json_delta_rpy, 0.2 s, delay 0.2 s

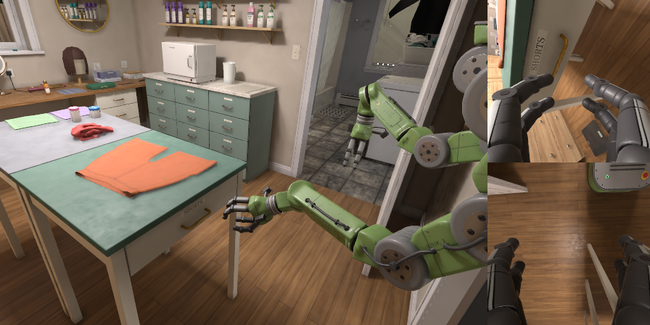R 354 -394 209, 0 0 -100, 0 100 0, 126, tips 18 -74 147, 18 74 147, -18 74 147, -18 -74 147. L 602 92 92, 80 20 -57, -47 -37 -80, 40, tips 18 28 147, 18 -28 146, -18 -28 146, -18 28 146. Base. Camera 193 666 653, 49 -75 -45, -82 -57 5

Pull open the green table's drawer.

{"left": {"position": {"x": 10.5, "y": 6.4, "z": -4.1}, "rotation": {"roll": 3.4, "pitch": -3.1, "yaw": -4.2}}}
